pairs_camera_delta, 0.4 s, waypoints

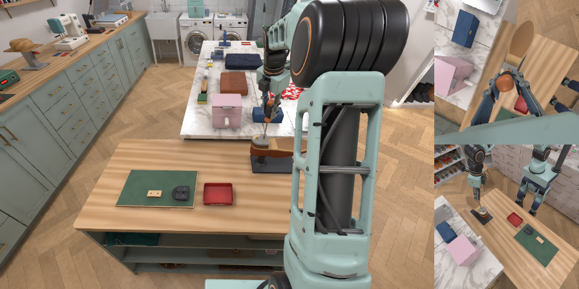R 207 -132 752, 15 57 81, 61 59 -53, 31. Base. Camera 765, 0 -72 -69

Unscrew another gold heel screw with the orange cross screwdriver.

position x=+3 y=+4 z=+3 rotation rx=-1.2 ry=-37.2 rz=-39.9 grip=-31 | base forward=+0 left=+0 turn_left=+0.0
